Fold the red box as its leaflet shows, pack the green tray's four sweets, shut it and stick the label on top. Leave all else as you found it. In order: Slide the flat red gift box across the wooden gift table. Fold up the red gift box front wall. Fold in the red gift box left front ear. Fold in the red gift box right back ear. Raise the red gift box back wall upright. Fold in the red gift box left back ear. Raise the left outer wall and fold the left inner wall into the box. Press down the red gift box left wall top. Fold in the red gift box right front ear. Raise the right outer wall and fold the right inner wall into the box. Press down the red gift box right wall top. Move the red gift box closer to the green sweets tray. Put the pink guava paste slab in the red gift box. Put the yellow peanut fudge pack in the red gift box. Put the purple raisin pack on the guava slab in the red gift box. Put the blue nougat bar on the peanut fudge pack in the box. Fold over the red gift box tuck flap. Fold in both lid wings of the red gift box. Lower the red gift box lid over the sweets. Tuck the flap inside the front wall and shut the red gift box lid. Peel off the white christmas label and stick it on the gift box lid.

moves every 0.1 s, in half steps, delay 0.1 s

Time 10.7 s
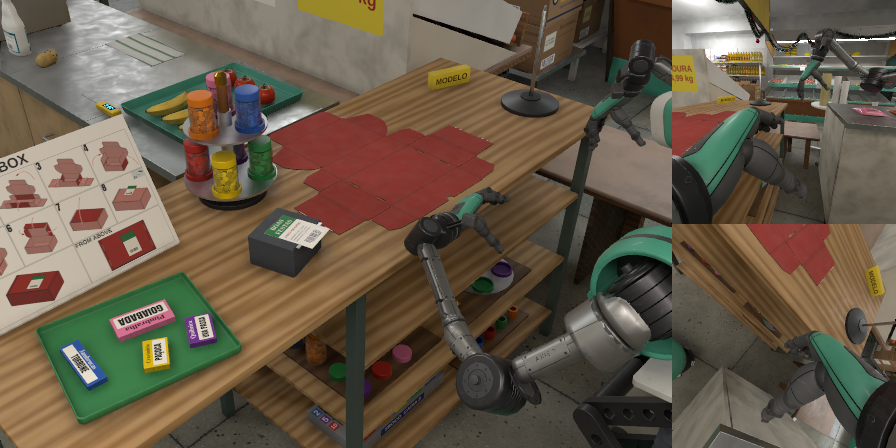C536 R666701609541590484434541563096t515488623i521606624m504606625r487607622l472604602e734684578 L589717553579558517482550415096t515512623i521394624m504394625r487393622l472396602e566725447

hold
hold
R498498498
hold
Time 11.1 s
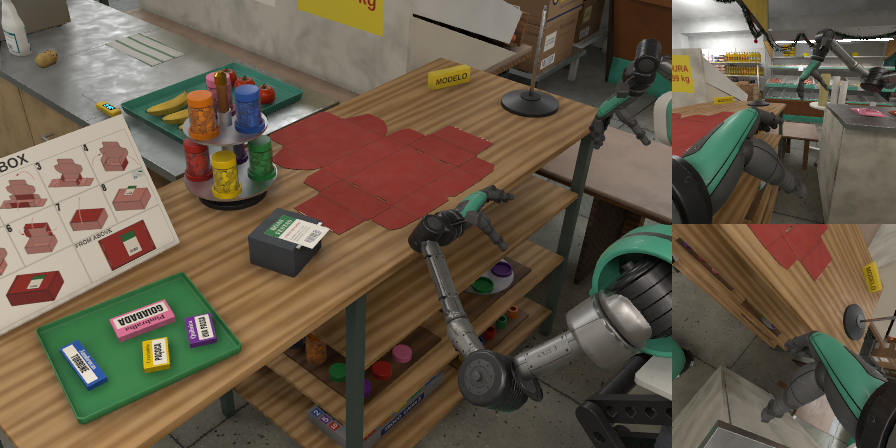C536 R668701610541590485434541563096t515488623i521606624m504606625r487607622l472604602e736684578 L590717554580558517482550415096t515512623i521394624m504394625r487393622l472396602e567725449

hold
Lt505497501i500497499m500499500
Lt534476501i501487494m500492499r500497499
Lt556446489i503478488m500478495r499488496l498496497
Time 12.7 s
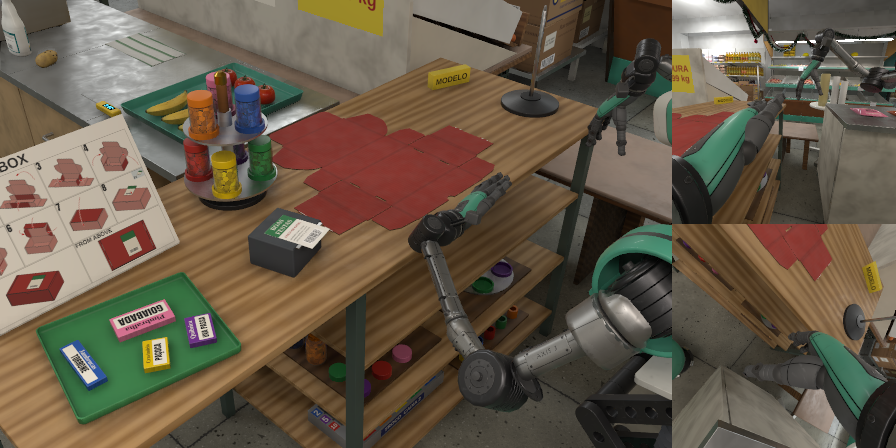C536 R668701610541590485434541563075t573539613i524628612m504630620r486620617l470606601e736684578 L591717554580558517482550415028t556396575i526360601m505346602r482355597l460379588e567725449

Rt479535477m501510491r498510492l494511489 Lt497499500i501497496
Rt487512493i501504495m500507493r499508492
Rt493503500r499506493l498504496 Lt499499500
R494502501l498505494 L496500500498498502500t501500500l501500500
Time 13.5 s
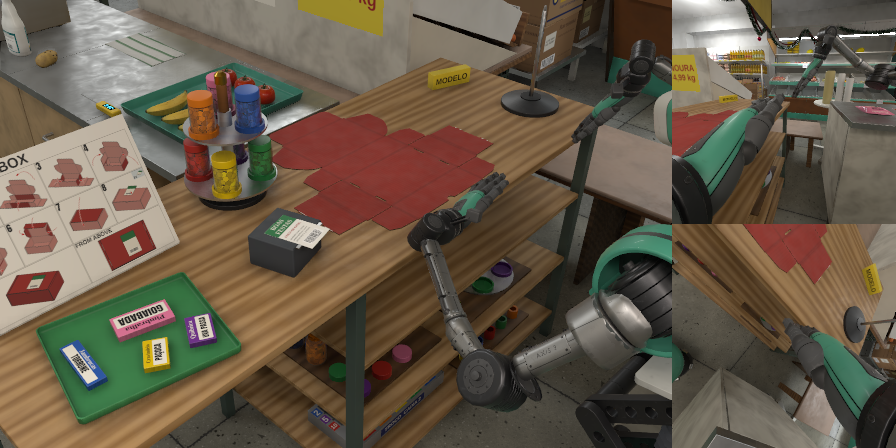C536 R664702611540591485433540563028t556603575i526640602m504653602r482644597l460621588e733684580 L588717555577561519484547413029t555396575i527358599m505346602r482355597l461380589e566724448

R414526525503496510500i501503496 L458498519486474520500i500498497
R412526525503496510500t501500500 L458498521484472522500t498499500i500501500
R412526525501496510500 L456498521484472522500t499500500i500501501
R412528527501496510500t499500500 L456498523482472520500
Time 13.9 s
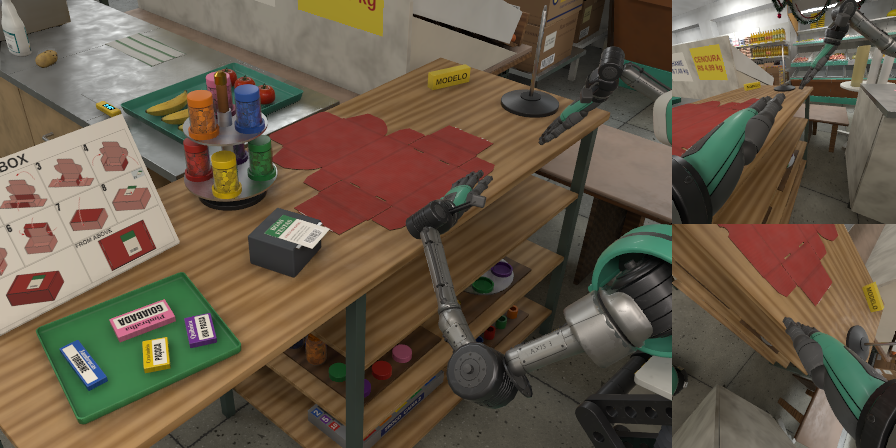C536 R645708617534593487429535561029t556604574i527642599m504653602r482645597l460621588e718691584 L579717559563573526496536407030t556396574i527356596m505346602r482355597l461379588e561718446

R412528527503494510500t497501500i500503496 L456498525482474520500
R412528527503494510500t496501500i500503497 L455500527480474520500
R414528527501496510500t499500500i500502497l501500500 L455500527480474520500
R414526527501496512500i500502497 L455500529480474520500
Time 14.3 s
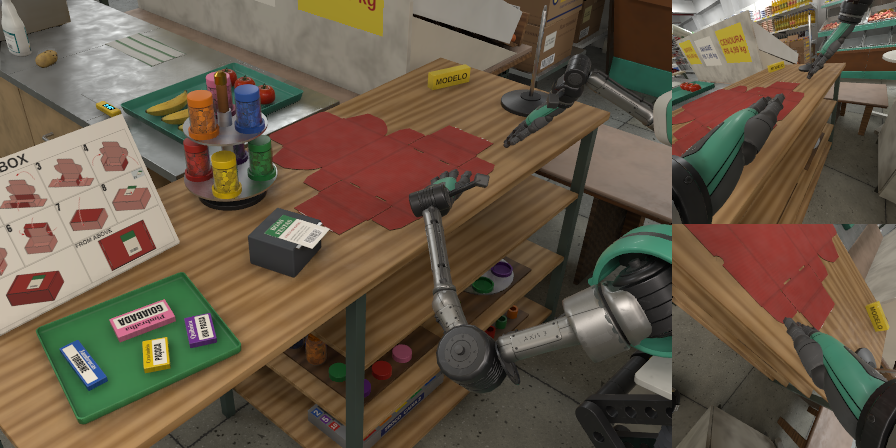C536 R626714622529595488425530559029t554604574i527643598m504653602r482645597l460621587e703694586 L568717565546585525511523403030t556396574i527357597m505346602r482355597l461379588e556711450

R416526525501496512500i500499500 L455500531478476520500
R418526527503496510500i500499501l499500500 L453500533476476519500
R420526527503494510500l499503496 L453502535476476519500
R424526524501494510500 L452502537476478517500
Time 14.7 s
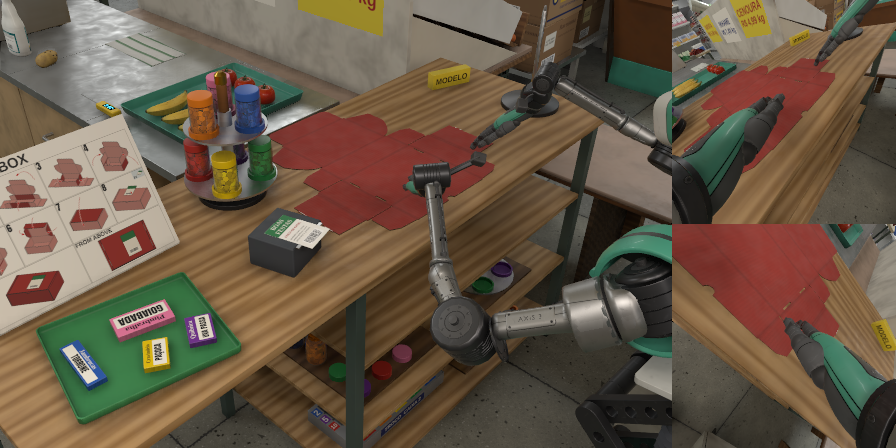C536 R607719628522597489421524556030t555604574i527643597m504653602r482645597l461620589e687694584 L558718571529594517527509404030t556396574i527357597m505346602r482355597l461379588e554704460

R428522522501496510500 L450504540474478517500
R436520521501498508500 L448506540474478517500
R446518518501498506500 L448510540473480515500
R463512512503498506500 L454512537475482511500
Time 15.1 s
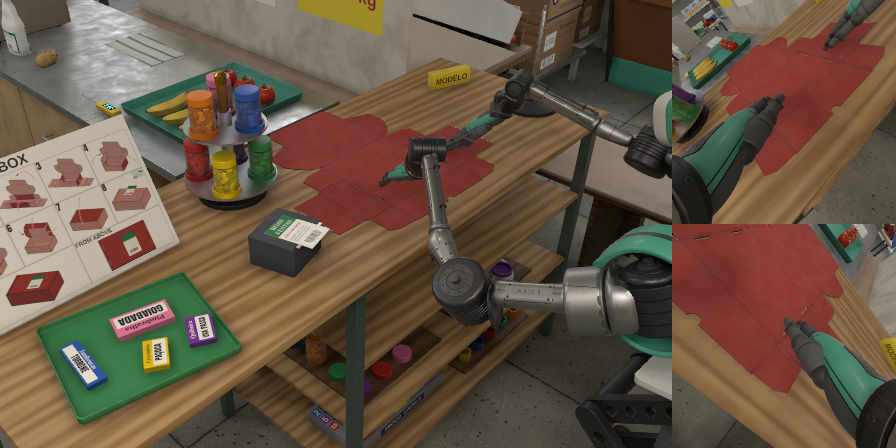C536 R591724633517598490418520554030t555604574i527643597m504653602r482645597l461621588e672690581 L546719579516599502543495410030t556396574i527357597m505346602r482355597l461379588e557695475

R483504508 L461514532479486510500
R496502504 L472520525485490508500
L485524514492494505500
R500512498 L495532507496498502500
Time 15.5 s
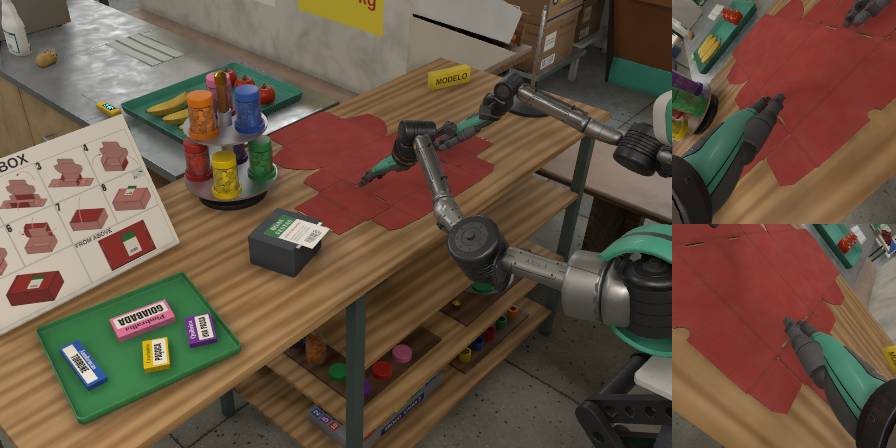C536 R586726635515598491417518553030t555604574i527643597m504653602r482645597l461621588e667688579 L537723585511599487553483417030t556396574i527357597m505346602r482355597l461379588e565685490

R500530498 L496540502
R500540500 L500540500
R500538500 L502534500
R506532495 L506524495
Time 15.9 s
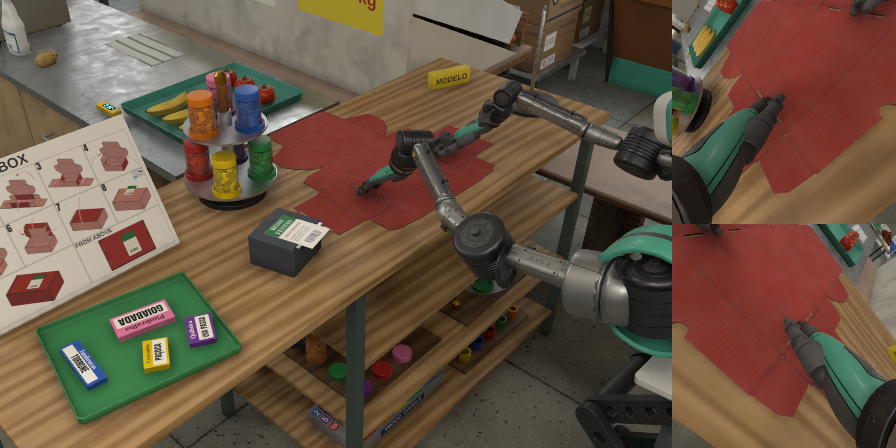C536 R586731635514599491417517553031t555604574i527643597m504655600r482645597l461621588e667690578 L536730586510598485554482418030t556396574i527357597m504346601r482355597l461379588e567687492

R513526489 L511518487
R524520477m502495506r500499502 L522514476m501505505e474522463
R538516460493498493500r500499502 L536510458r500501501e466526449
R554514442 L552508438496500496500m502505507e467532437
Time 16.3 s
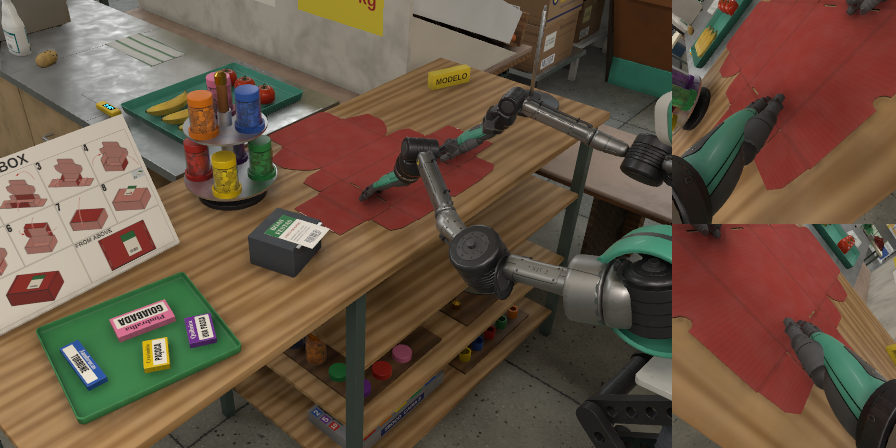C536 R588733633511599494417513554034t555604574i527645595m503660593r482647595l461621588e673696580 L538732583508599487555485418032t556396574i527356596m503341595r482355596l461379588e563691486

R563512429m503493509 L565508427m502506508e471534433
R568512422i500497504m503492510 L568506420r500501502e473530433
R568514420493498493500m503491511r501497503 L570508416493500495500m501508509r500502503e477526432
R566514419i500497504m503490512r501497504 L567508414m501508510r500501502
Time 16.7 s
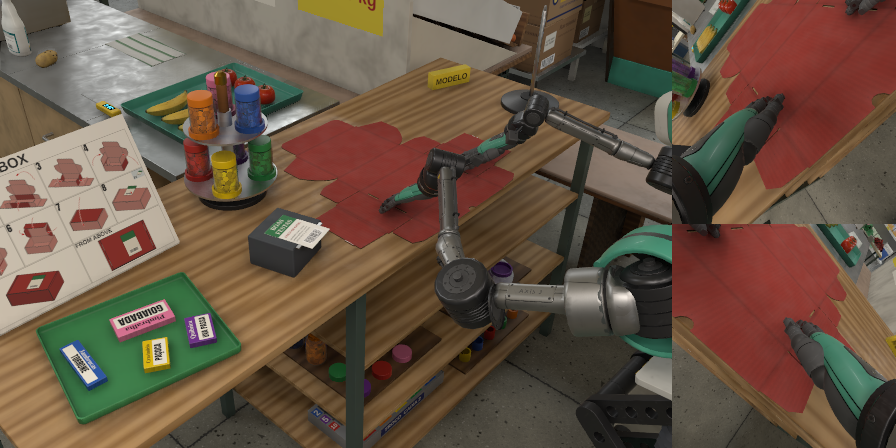C536 R600733619511599494416513553033t555604574i527645595m504659594r482647595l461621588e691705581 L550732569507599488555486418032t556396574i527356596m504342596r482355597l461379588e556698471

R562512419i500498503m503489513r501496504 L565508415493500495500m501511513
R556512422i500498502m503489513r501496504 L558508417m501511513l500501500
R547514429491498491500m503488513r501497503 L546508425491498495500r501502502
R532514438i500498502m502488514r500497503 L531508434m501511512r501502502
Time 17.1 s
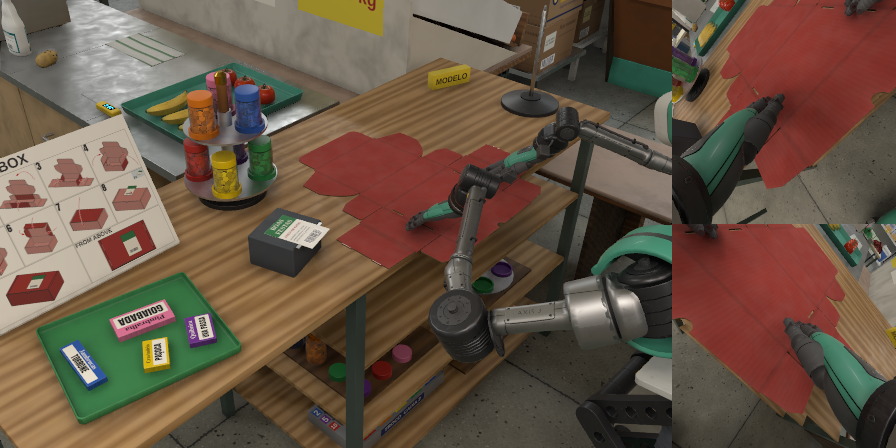C536 R612733602510599494416512553032t555604574i527643597m504657596r483645597l461621588e707708579 L564732552507599489556487418031t556396574i527357597m505343598r482355598l461379588e553703457

R515516448493496489500m502487514r500497503 L516510446l499496495
R497516450m502487514 L496510448m499511512r499500500
R478516444i501500499m503485516r501499502 L478510444m499512513r499500499
R473518451m504484516 L473510451m497513513r499499499
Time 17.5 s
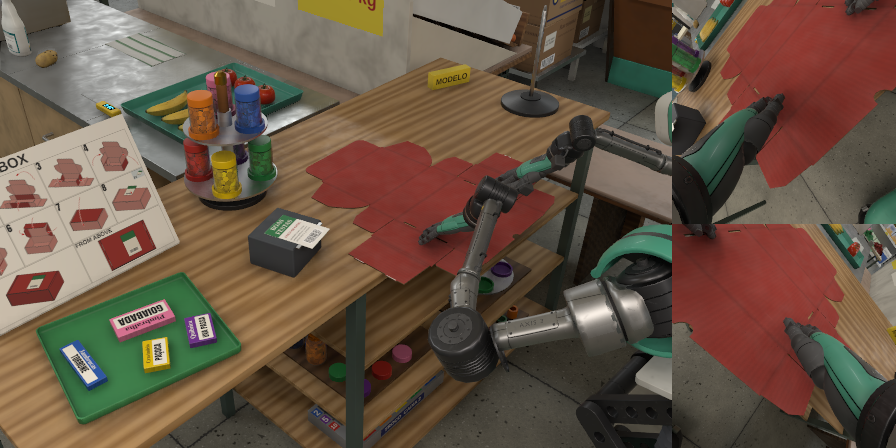C536 R615733592510599495416512552030t555604574i525641600m503656599r482643599l461621588e711709578 L567732541507599489556487418031t556396574i527357597m507344599r483356599l461380589e552703447

R483518470i503501498m505484516 L481512472r500499499
R495508487i503501497m506485515e483490508 L491500489m496513513r500499499
R499486494i503502496m507484515e486476516 L495480494m495513513e493484509
R500468496i503503494m507485514r500502498 L498462496m494512511
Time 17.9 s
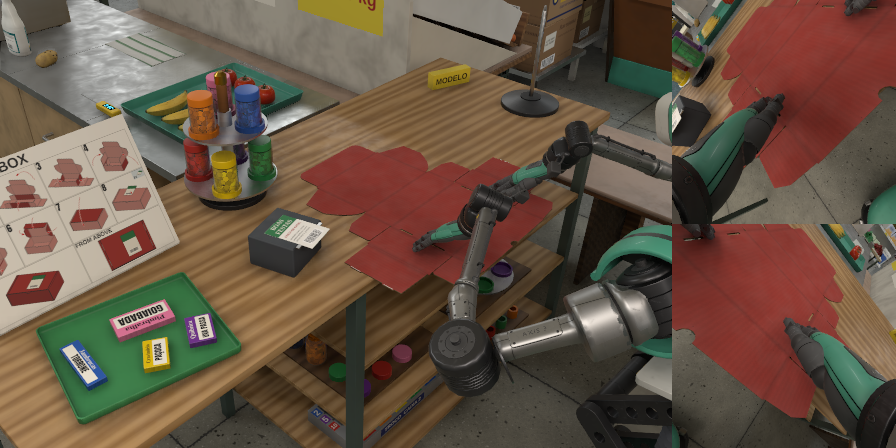C536 R612732585510599494416512553028t555604574i526640601m502654602r483643600l461621588e707710578 L564731534507599488556486418029t556396574i527357597m509347602r482355598l461379588e551702440

R500456496i500504495m504488511r499502497 L500452496m494508507
R502460498i499503496m502494504l500499500 L502458498m498496497
R502478500i499501499m498510491 L502478500m501490491
Rm496514487 Lm502491491
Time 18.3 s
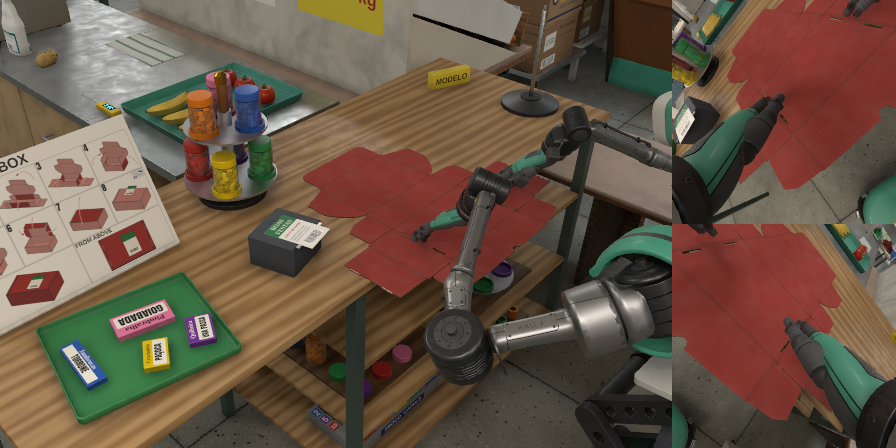C536 R611724585514599492416517551023t555604574i527644596m509638616r482644598l461621588e704706581 L564723534509599486556483419024t556396574i527357597m502357612r482355598l461379588e549698443

Rm496512489l499504495 Lm502494494
Lm501497497
Rm499502498 Lt504502501l500501500
Lt524521509i498503503m500502501r500501501
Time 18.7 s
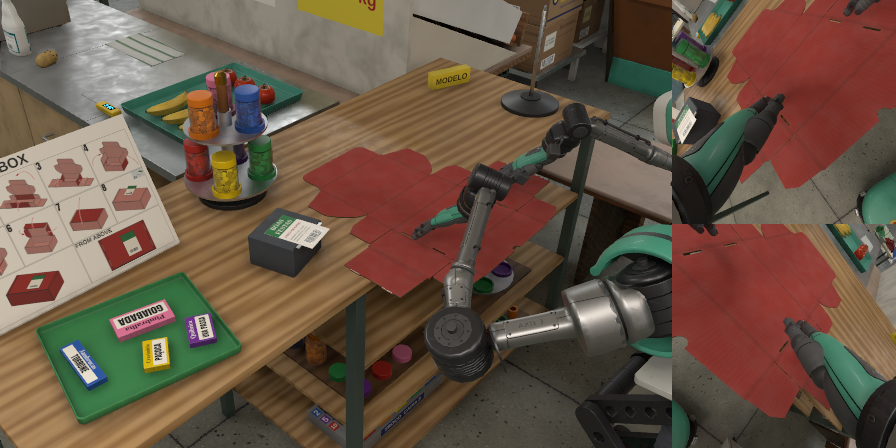C536 R612724585515598491416517551030t555604574i527644596m505653603r482645597l461620589e703706581 L564722534510598485556482419029t556396574i527357597m504347602r482355598l461379588e549698443

L500500500t529553525i496508506m500508504r502502502l502499499
Lt508585538i495512509m500518506r504509505l504496496
Lt464600531m500517503r504509505l507495495
Lt435587509i498505503m500509500r503510503l506495494
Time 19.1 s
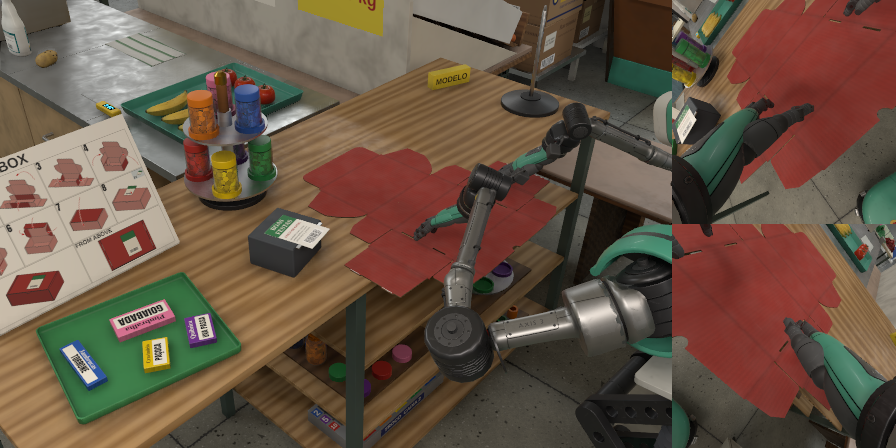C536 R612724585515598491416517551030t555604574i527644596m504654602r482645597l461621588e703706581 L564722534510598485556482419070t583446600i523365604m504357608r485359601l463380590e549698443

Lt447551495m500505499
Lt470525489l501498497
Lt489510493
Ri500500501 Lt496505495
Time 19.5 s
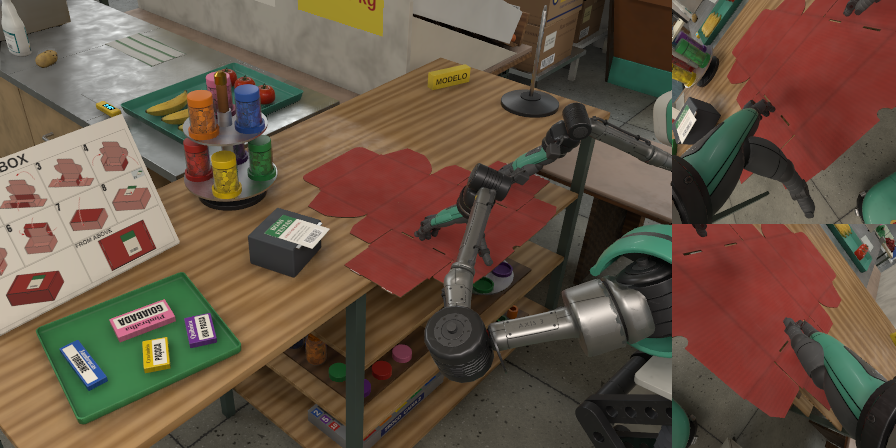C536 R612724585515598491416517551030t555604574i527644596m504654602r482645597l461621588e703706581 L564722534510598485556482419096t520532612i521370607m504369608r487369604l469377586e549698443

Rt514491503i499498502m500499500
Rt530464517i497493506m500494504r501498502l500503497
Rt523430533i495492507m500489505r503497502l502503496
Rt487405538i495489507m500484504r504490505l506503497
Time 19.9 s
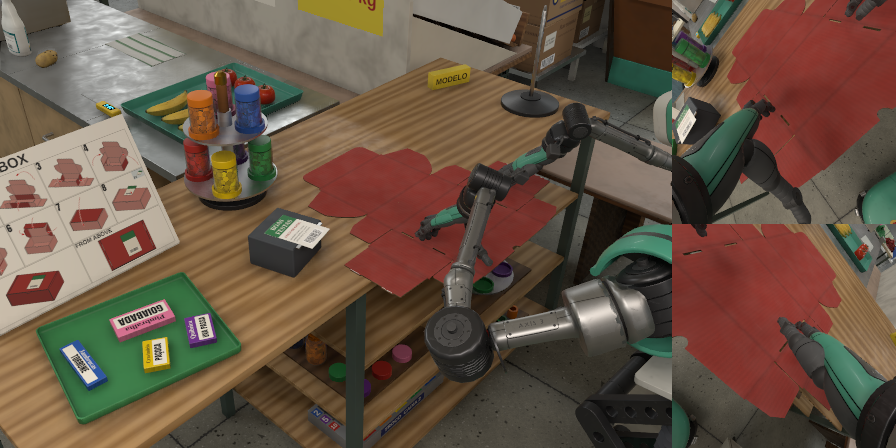C536 R612724585515598491416517551038t571593579i526641600m504651604r482644598l461621587e703706581 L564722534510598485556482419096t516536607i521370607m504370608r487369604l470377586e549698443

Rt442400520m500487502r504491504l508502498
Rt440429500m500493500
Rt460463490m500495500r501496501
Rt482485491
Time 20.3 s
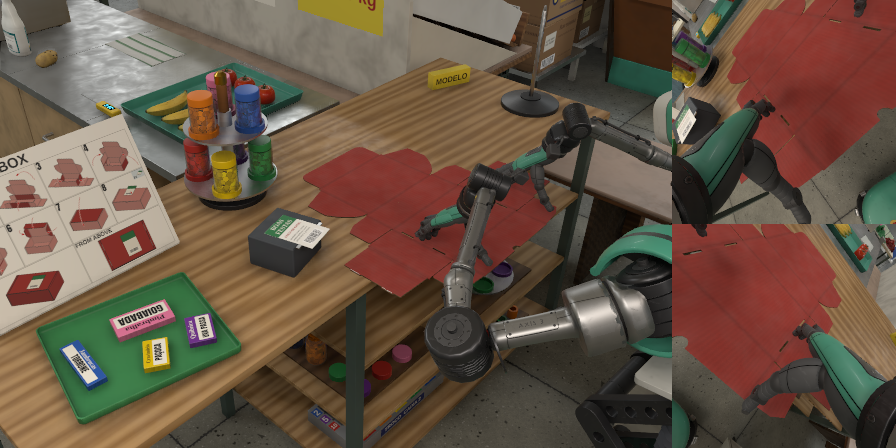C536 R612724585515598491416517551096t534478616i521630607m504634608r487634603l468625584e703706581 L564722534510598485556482419096t516537607i521370607m504370608r487369604l470377586e549698443

Rt496494494r500498501
Rt495498497
Rt497500498 B500500505
Rt498500499 B499500518
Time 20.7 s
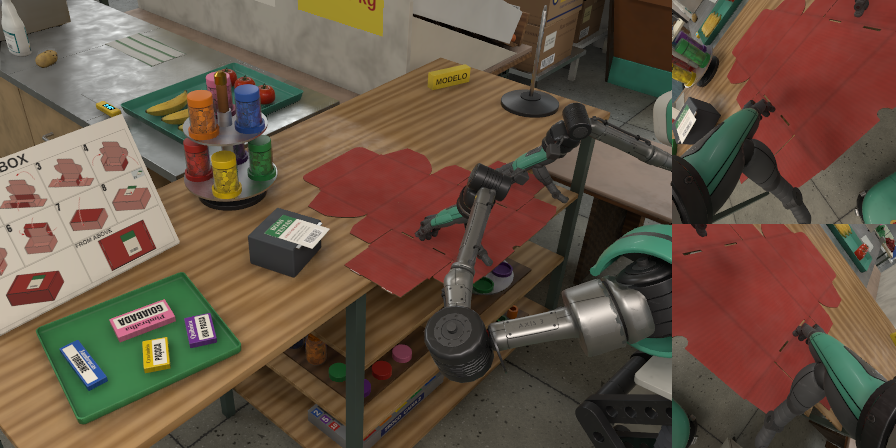C536 R612724585515598491416517551096t517463607i521630607m504630609r487631604l469625584e703706581 L564722534510598485556482419096t516537607i521370607m504370608r487369604l470377586e549698443

B497499530
B497499532
B498500521
hold
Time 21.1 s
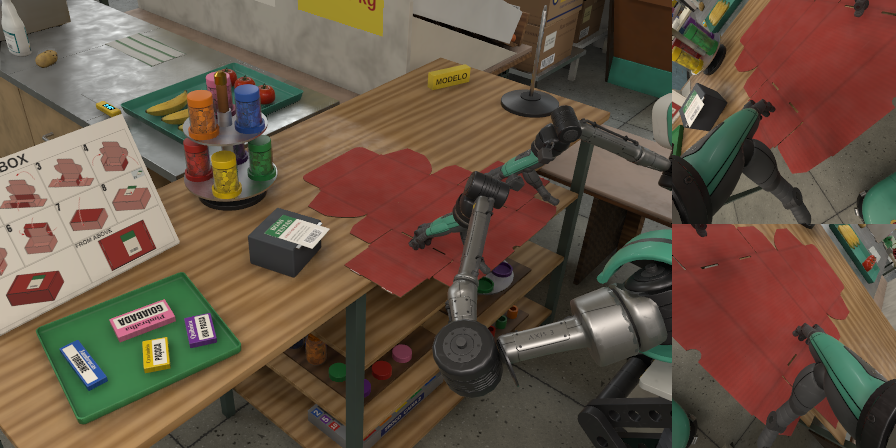C536 R604724580516598492412518544096t515464606i521630607m504630609r487631605l469625584e696706583 L560722525511598486562482424096t516537607i521370607m504370608r488369604l470377586e552698434

hold
hold
hold
hold
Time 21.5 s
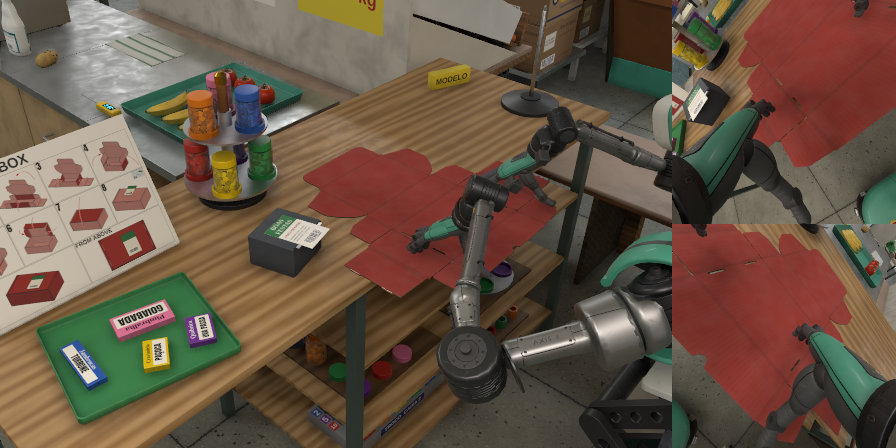C536 R603724579516598493412518543096t515464606i521630607m504630609r487631605l469625584e694706583 L559722524511598486563482424096t516537607i521370607m504370608r488369604l470377586e552698432

Rt500500501i500500501m500499501r500499501 Lt500499500i500501501m500501501r500501501l500499500
R492500501500496500500t500506506i500494506m500493506r500494505l502496505 L503496506502502502500t499494505i500506506m500506506r500506506l502506507
R484498504500490502500t500512510i500488510m500488510r500488509l502491510 L508492515507506505500t500488509i500512510m500512510r500512510l502511511
R471498507502482504500t500511509i500487510m500487510r500488509l502491510 L513486527511512509500t500489509i500513510m500512510r500512509
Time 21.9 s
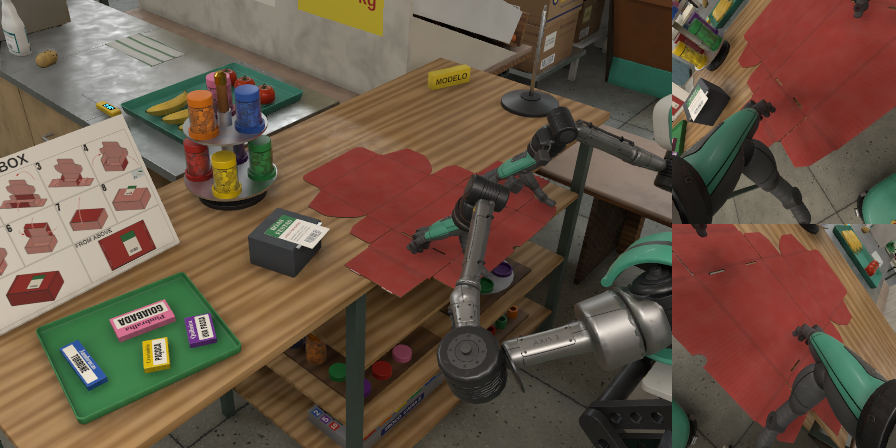C536 R602724579516598493411518542096t515465608i521628609m504628611r487629606l470624585e694706583 L559722524510599487563483424096t515535608i521372609m504371610r488371606l470378587e552698433

R459496510503476506500t500509506i500487509m500487509r500489508l501489510 L520482534515516510500t500491506i500514509m500513509r500512509l501511508
R447496512503470508500t500506503i500487508m500487507r500489507l501489509 L525478542521520512500t500495503i500513508m500513508r500511507l500511508
R439498515501466508500t500504502i500493504m500494503r500490506 L527478545524522514500t500496502i500512506m500513505r500512506l500510507
R435496515501464510500t500504502i500494503m499495502r500496503l500495503 L529478545526524513500t500496502i500513504m500513502r500512503l500509505
